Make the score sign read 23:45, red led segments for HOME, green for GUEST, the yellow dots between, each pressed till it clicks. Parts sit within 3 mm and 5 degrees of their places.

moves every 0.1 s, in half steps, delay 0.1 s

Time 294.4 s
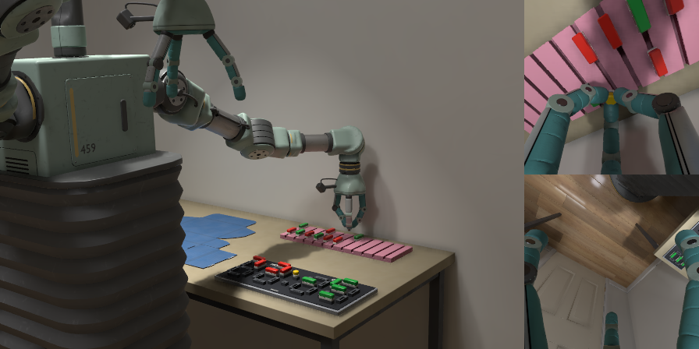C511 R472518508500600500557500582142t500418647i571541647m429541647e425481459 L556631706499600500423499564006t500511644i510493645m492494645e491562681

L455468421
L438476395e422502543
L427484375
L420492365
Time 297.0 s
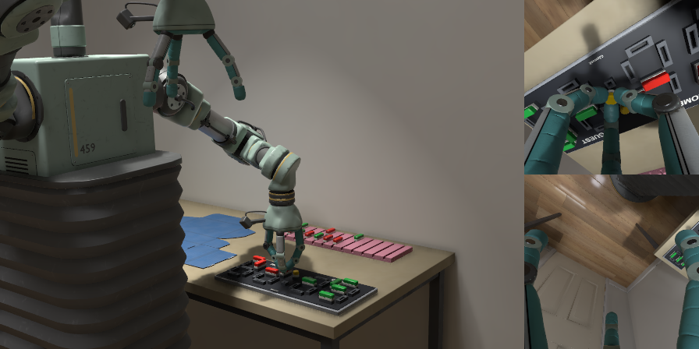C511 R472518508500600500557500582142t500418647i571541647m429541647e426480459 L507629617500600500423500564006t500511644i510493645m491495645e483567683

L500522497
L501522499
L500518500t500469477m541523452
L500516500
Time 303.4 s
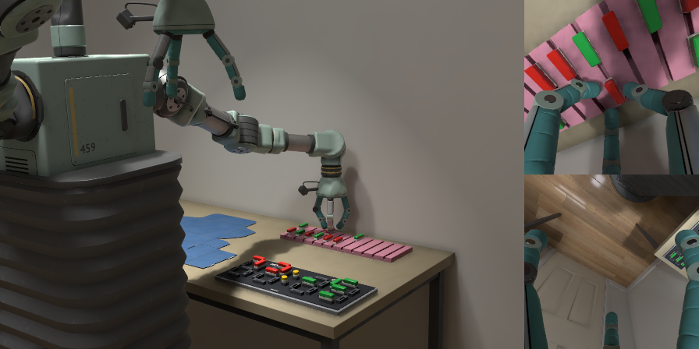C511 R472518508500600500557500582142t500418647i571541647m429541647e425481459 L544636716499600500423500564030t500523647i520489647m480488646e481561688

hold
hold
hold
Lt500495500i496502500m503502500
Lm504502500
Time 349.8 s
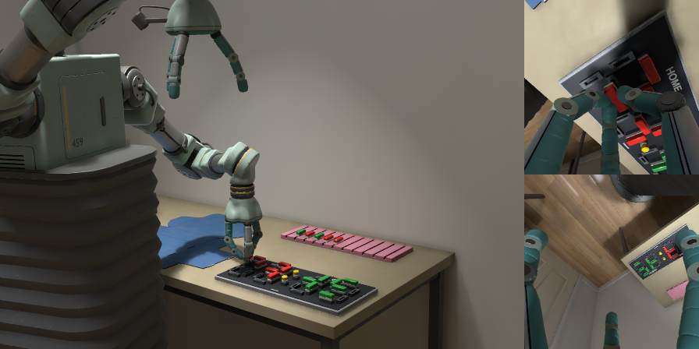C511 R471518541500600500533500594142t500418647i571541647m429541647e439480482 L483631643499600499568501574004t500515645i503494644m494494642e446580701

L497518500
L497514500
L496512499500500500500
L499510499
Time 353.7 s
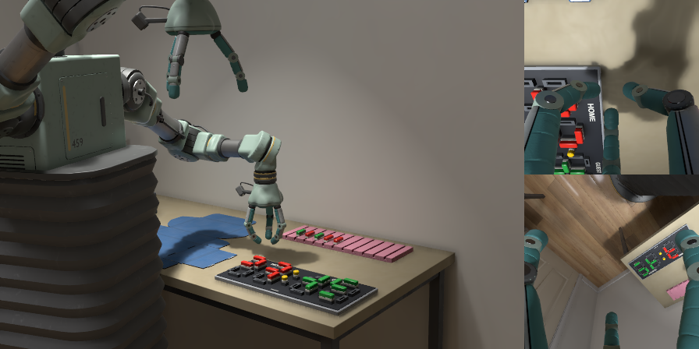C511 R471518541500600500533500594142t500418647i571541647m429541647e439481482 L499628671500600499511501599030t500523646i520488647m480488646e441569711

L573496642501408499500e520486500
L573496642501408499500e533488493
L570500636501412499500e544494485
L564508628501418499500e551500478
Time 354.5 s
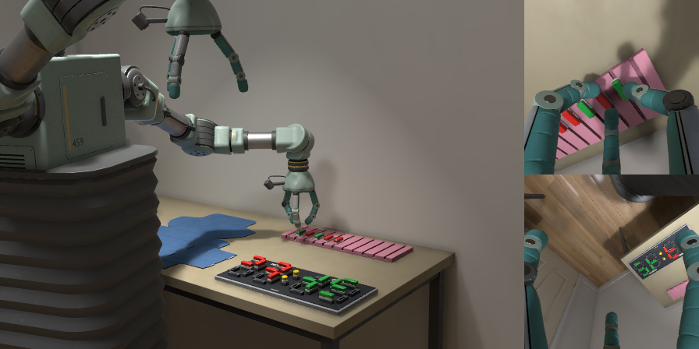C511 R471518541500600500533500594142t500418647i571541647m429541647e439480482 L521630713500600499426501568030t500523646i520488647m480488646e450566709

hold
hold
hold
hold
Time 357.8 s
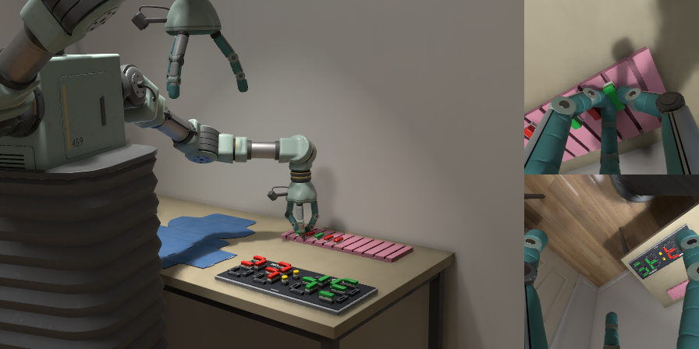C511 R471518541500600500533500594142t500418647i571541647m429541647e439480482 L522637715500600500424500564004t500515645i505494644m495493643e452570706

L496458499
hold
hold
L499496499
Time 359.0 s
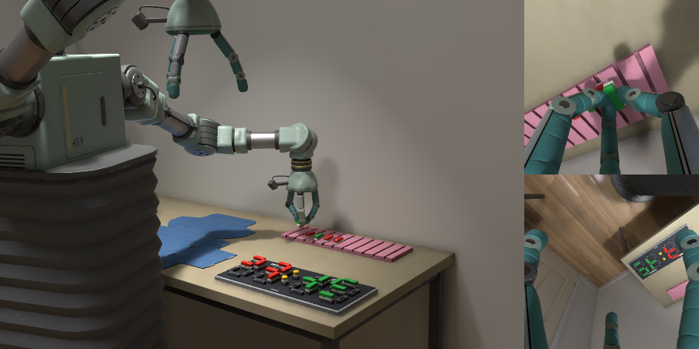C511 R471518541500600500533500594142t500418647i571541647m429541647e439480482 L523628710500600500423500564004t500515645i505494644m496493643e452565708

L521490333500498500500e547536451
L521494328e556536440
L522496326e561538428
L521494325e566536418
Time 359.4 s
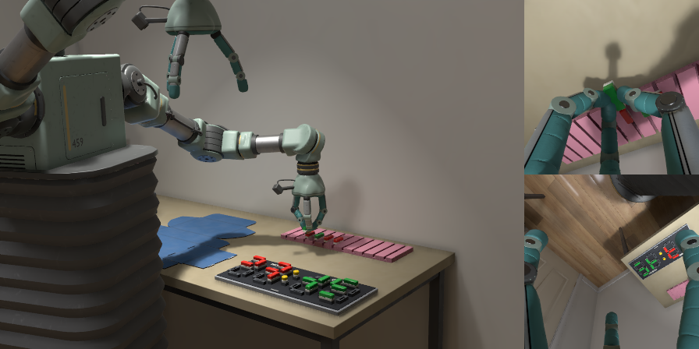C511 R471518541500600500533500594142t500418647i571541647m429541647e439481482 L527627684500600500423500564004t500515645i505494644m496493643e458570702

L521496325e568536410
L521496325e570534400
L521496328499498499500e570530392
L522494326e567526383
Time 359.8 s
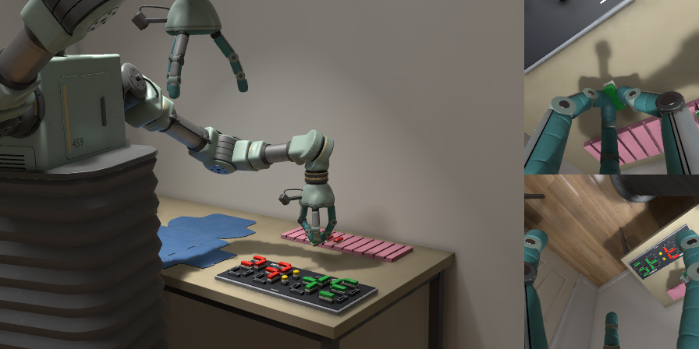C511 R471518541500600500533500594142t500418647i571541647m429541647e439480482 L531627656500600500423500564004t500515645i505494644m496493643e469575689

L521494328e564520375
L521496325e562516366
L520496326e556510358
L521496328500498500500e550504352
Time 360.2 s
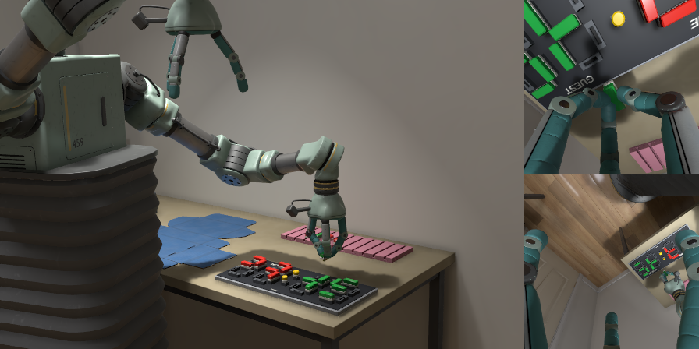C511 R471518541500600500533500594142t500418647i571541647m429541647e439480482 L535627627500600500422500563004t500515645i505494644m496493643e479579670

L519498332e542496349
L517502354e532494362
L512508381
L506510426
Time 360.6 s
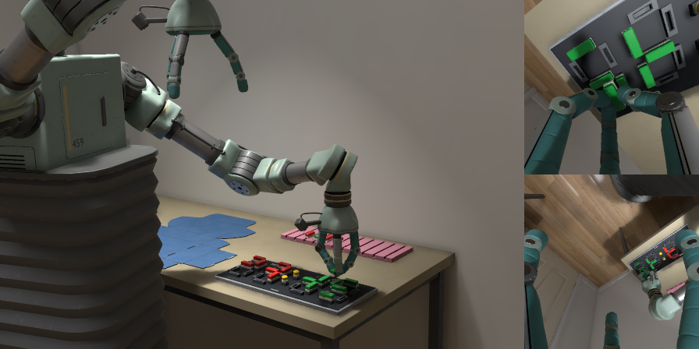C511 R471518541500600500533500594142t500418647i571541647m429541647e439480482 L538627600500600500422500562004t500515645i505494644m496493643e486579646

L502510462
L499506490
hold
hold
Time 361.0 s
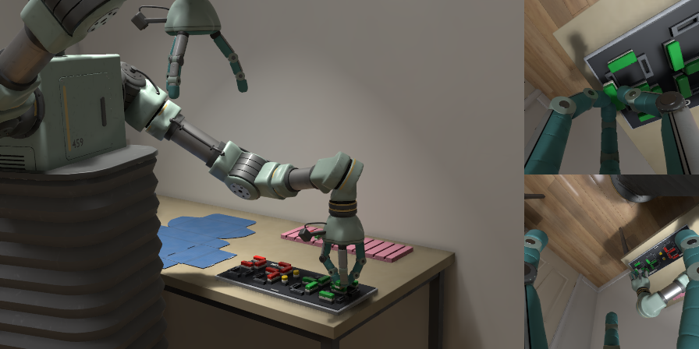C511 R471518541500600500533500594142t500418647i571541647m429541647e439480482 L540629590500600500422500562004t500515645i505494644m496493643e487579637

hold
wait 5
L496496501
hold
hold
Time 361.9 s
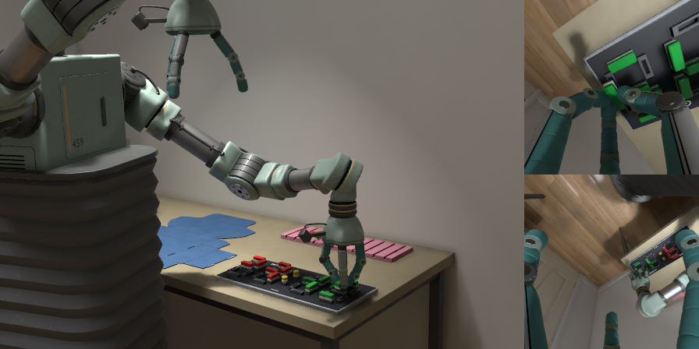C511 R471518541500600500533500594142t500418647i571541647m429541647e439480482 L540629590500600500422500562004t500515645i505494644m496493643e487579637

hold
L500506500
L500514500500502500500
L500522497
L497522497
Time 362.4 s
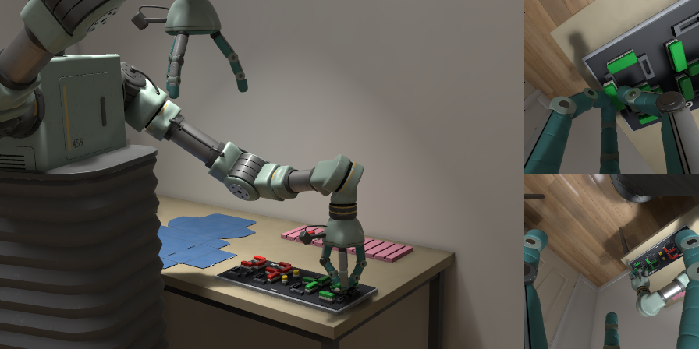C511 R471518541500600500533500594142t500418647i571541647m429541647e439480482 L540631590500600500422500563004t500515645i505494644m496493643e487579637

L499518499
L497514500
L497510500
L497508500
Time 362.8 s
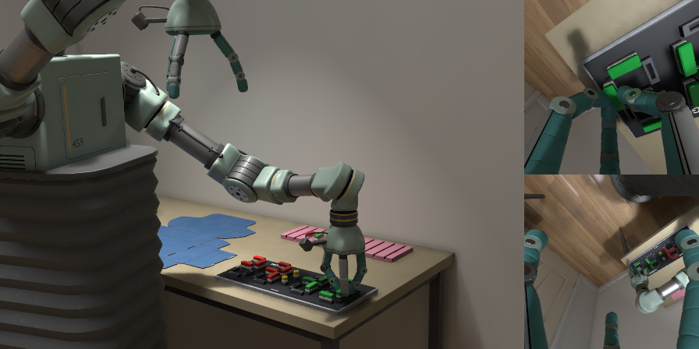C511 R471518541500600500533500594142t500418647i571541647m429541647e439480482 L540634590500600500422500563004t500515645i505494644m496493643e486580636

L496506501
hold
hold
hold
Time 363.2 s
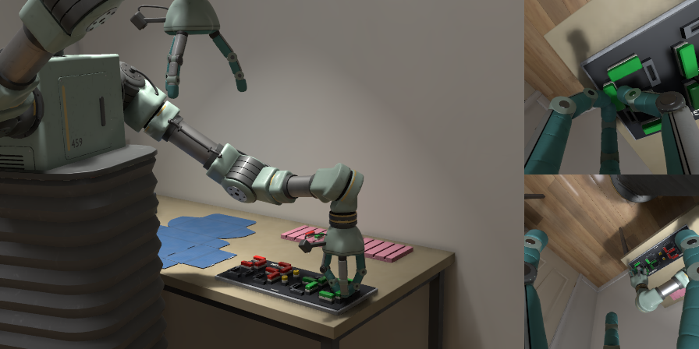C511 R471518541500600500533500594142t500418647i571541647m429541647e439480482 L540635590500600500422500563004t500515645i505494644m496493643e486581636

L496498501
hold
hold
hold
L496508501
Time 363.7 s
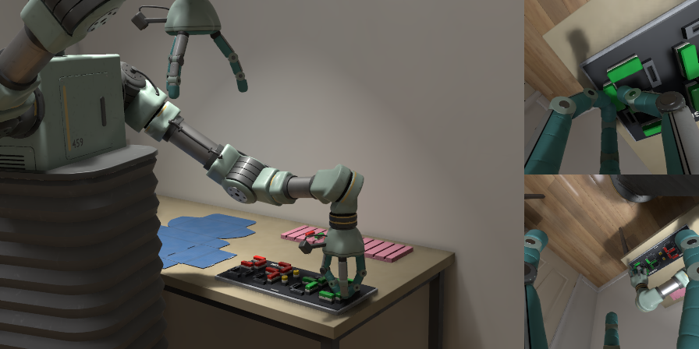C511 R471518541500600500533500594142t500418647i571541647m429541647e439480482 L540636590500600500422500563004t500515645i505494644m496493643e486581636

L496518501
L496528501
L496536501
L496536501
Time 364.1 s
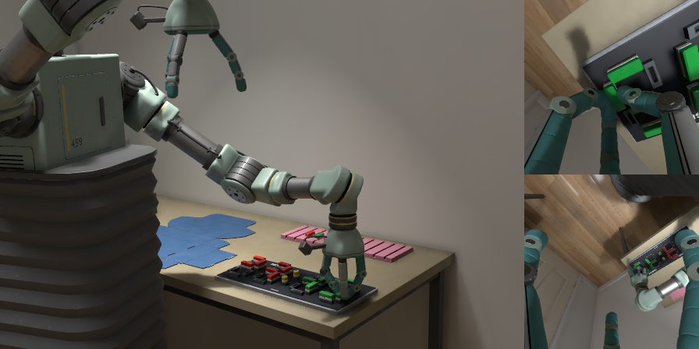C511 R470518541500600500533500594142t500418647i571541647m429541647e439480482 L540636590501600499422501563004t500515645i505494643m496494643e486581636

L496532501
L494520503m534524460
L494506503
L494500503
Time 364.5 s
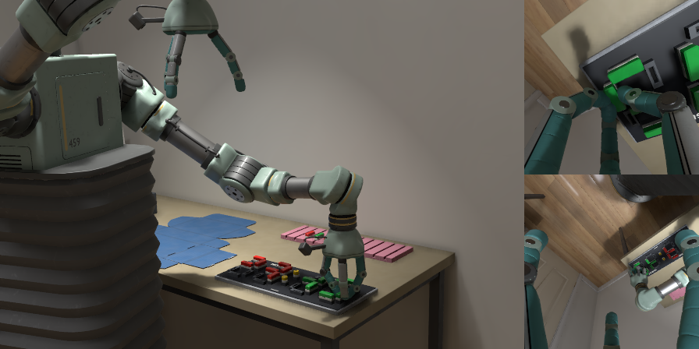C511 R470518541500600500533500594142t500418647i571541647m429541647e440481482 L540636590501600500422501563004t500515645i505494643m496494643e486581635

L494494503
hold
L496494501
Lm535524459
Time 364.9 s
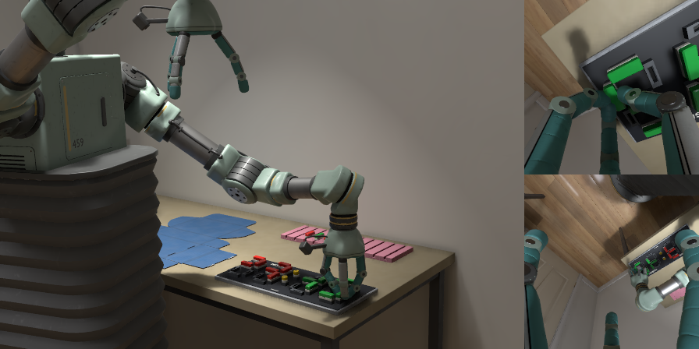C511 R472518541500600500533500594142t500418647i571541647m429541647e440480482 L540636590500600500422500563004t500515645i505494643m496493643e486581636

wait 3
L496496501t500481489i479514482m521515482
L496498501t500499500i499500500m501500500
L496498501t500501500i501499500m499499500
L496494501t500503500i502499500m498499500
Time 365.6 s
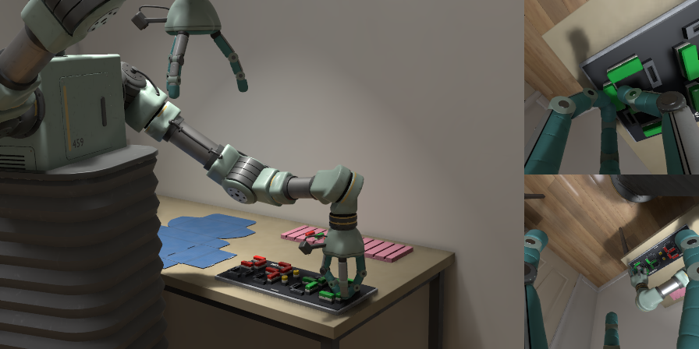C511 R471518541500600500533500594142t500418647i571541647m429541647e439480482 L540636590500600500422500563006t500516645i506493644m495493644e486581636

L496480501t500503499i502499499m498499499
L497462503t500507500i508497500m491497500
L496452518t500506501i512497501m488497501
L494452540t500503501i511498502m488498502
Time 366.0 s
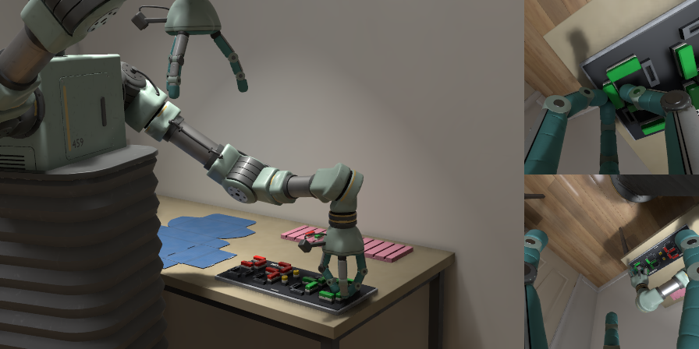C511 R471518541500600500533500594142t500418647i571541647m429541647e439480482 L539634590500600500422500563015t500520645i509490644m491490644e486581637

L490466578t500500501i507499502m493499502
L487480612t500500501
L486490640m499500501
L483496654e467502617
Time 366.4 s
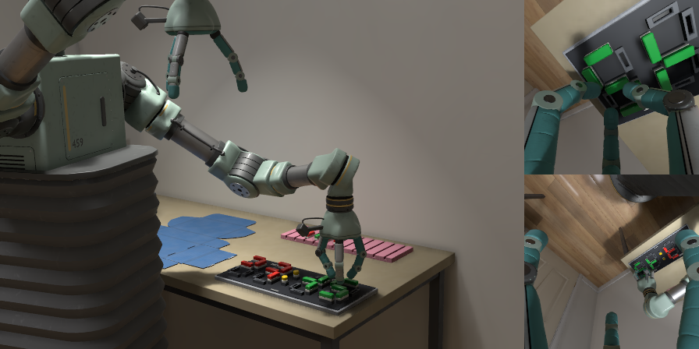C511 R471518541500600500533500594142t500418647i571541647m429541647e439480482 L539628600500600500422501563030t500523646i520488646m481488646e486580647

L483496657500502500500e462500616
L482496658e457496610
L482496658e457490607
L482496658e454484602
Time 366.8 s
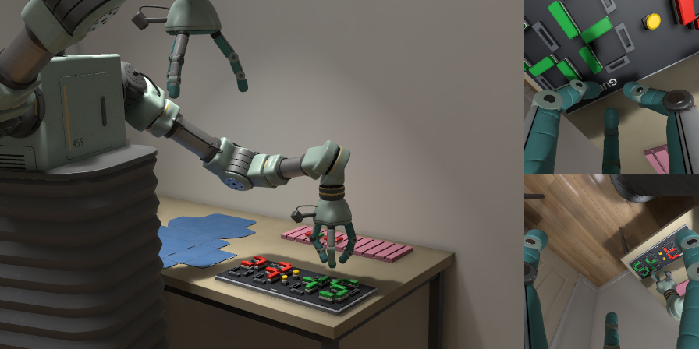C511 R471518541500600500533500594142t500418647i571541647m429541647e439480482 L536628625500600499423501563030t500523647i520488646m480488646e480580667

L482496658e453480594
L481496657
L482496658
L483496657
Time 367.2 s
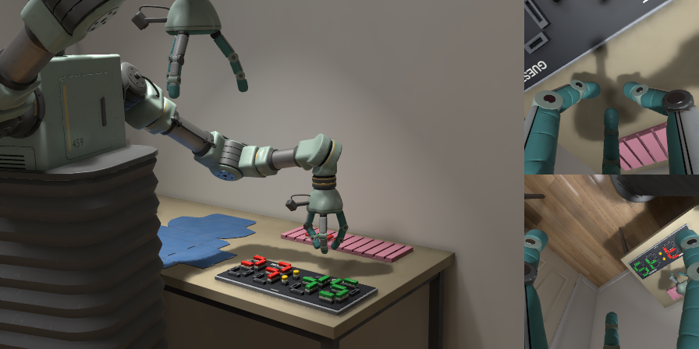C511 R471518541500600500533500594142t500418647i571541647m429541647e439480482 L534628652500600499423501564030t500523647i520488646m480488646e471577684

L483496657e457474565
L482496655
L481498657
L482498655
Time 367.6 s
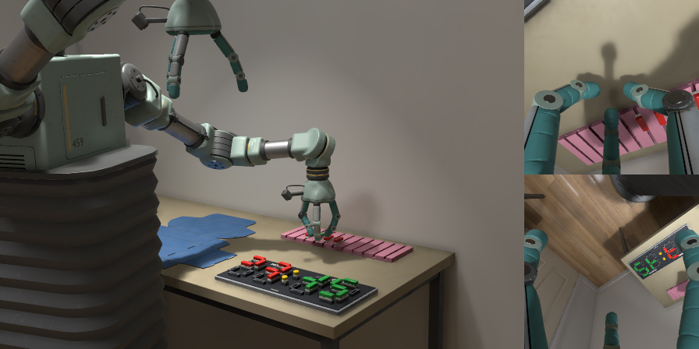C511 R471518541500600500533500594142t500418647i571541647m429541647e439481482 L532628678500600499423501564030t500523647i520488646m480488646e463572697

L482502647
L485508630
L488514596
L491514559
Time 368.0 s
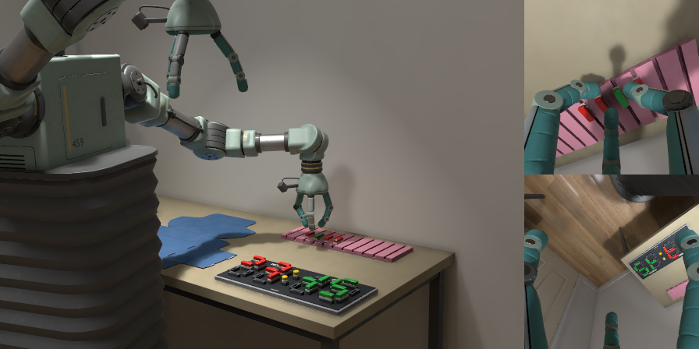C511 R471518541500600500533500594142t500418647i571541647m429541647e439481482 L529629702500600499423501564030t500523647i520488646m480488646e458567704

L494508528
hold
L496498501
Le504510490
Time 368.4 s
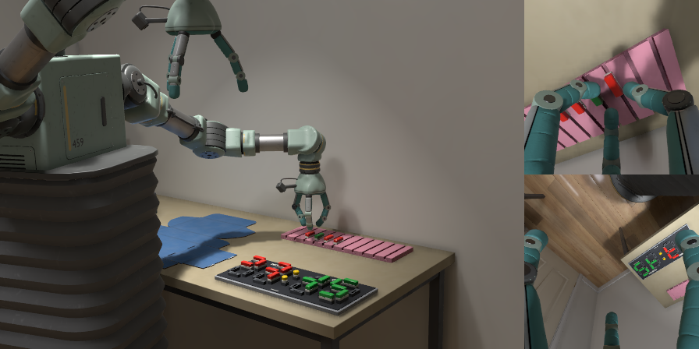C511 R471518541500600500533500594142t500418647i571541647m429541647e439481482 L529631710500600500423500564030t500523647i520488646m480488646e458567705

L496496499500502500500
hold
hold
hold
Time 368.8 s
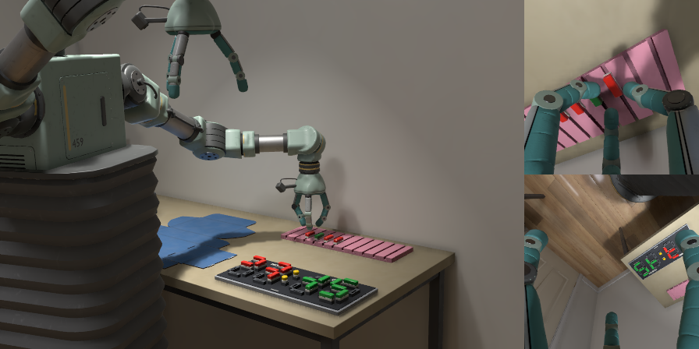C511 R471518541500600500533500594142t500418647i571541647m429541647e439480482 L528631710500600500423500564030t500523647i520488646m480488646e458568704

L499514496
L500530494
L500538494
L500530497
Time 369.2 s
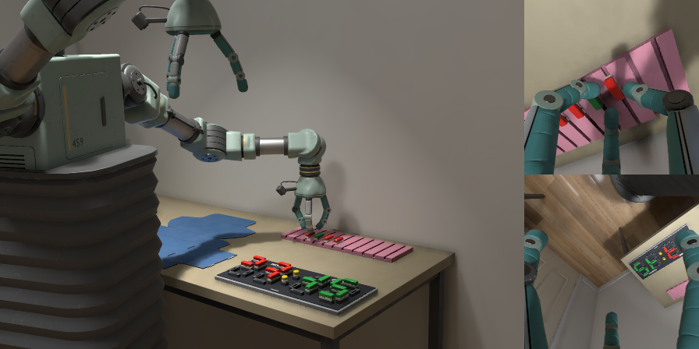C511 R471518541500600500533500594142t500418647i571541647m429541647e439480482 L529634710500600499423500564030t500523647i520488646m480488646e458569703

L497518497
hold
hold
hold
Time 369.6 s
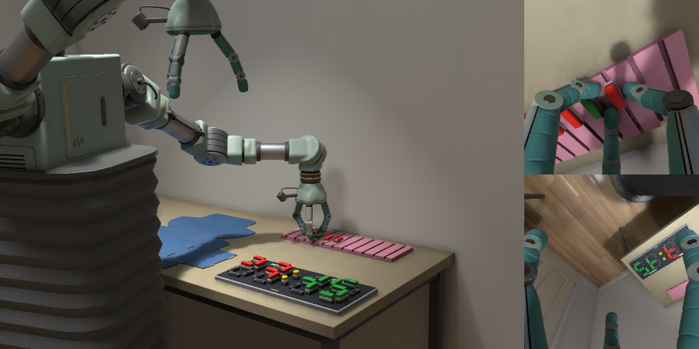C511 R471518541500600500533500594142t500418647i571541647m429541647e439480482 L529638710500600500423500564030t500523647i520488646m480488646e459571701

hold
L499496499
Lt500496500i497502500m503502500
Lt500495500i496502500m504503500
Lt500495500
Lt500495500i496502500m504503500
